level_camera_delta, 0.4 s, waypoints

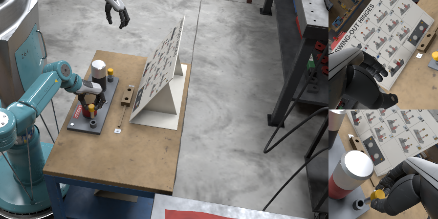R -187 998 996, 0 100 0, 93 1 38, 16, tips 15 28 125, 21 60 126, 4 59 125. L -135 915 1419, 0 100 0, -88 0 47, 40, tips 15 -19 125, 21 -75 125, 4 -74 125. Base. Camera 1123, 6 71 71, 100 -8 0

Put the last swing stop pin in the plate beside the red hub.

R500519500500500500486t501513497i499491497m500496498 L500501500500500500501t500500500i500499500 B500500500
